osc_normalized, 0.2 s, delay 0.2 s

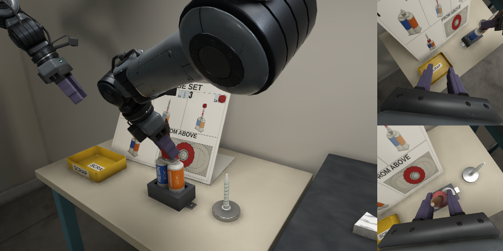R 412 14 945, 47 -16 -87, -31 -95 0, 34. L 370 329 1051, 35 -35 -87, -70 -71 0, 36. Base. Camera -12 -398 1234, 73 59 -36, 62 -79 -4

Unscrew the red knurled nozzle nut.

[-0.003, 0.001, 0.002, 0.001, -0.005, 0.672, 1.00, 0.000, 0.000, 0.000, 0.000, 0.000, 0.000, 0.23, 0.000, 0.000, 0.000]
